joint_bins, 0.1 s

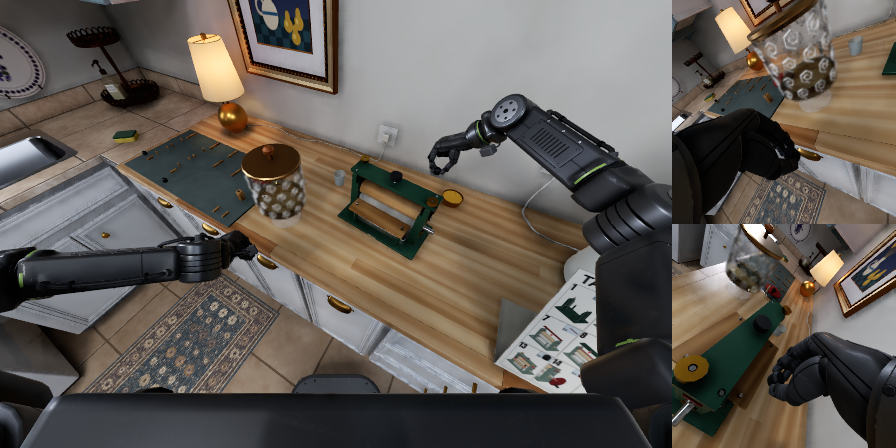R joints 80 46 -77 61 105 -64 -43, 644 -289 254, 0 0 -100, 62 78 0, 11, tips 13 25 105, 20 49 106, 5 48 105, -9 36 47, -18 35 43. L joints 81 68 -114 133 21 -66 113, 434 234 140, 10 -18 -98, -93 -36 -3, 11, tips 12 -27 105, 20 -52 106, 6 -49 105, -9 -36 47, -18 -35 43. Torso joints 912. Base. Head 0 52. Camera 129 0 660, 61 0 -79, 0 -100 0

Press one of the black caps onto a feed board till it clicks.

121 125 129 123 128 133 122 0 128 128 128 128 128 128 128 128 128 128 128 128 128 128 128 128 128 128 128 128 128 128 0 128 128 128 128 128 128 128 128 128 128 128 128 128 128 128 128 128 128 128 128 128
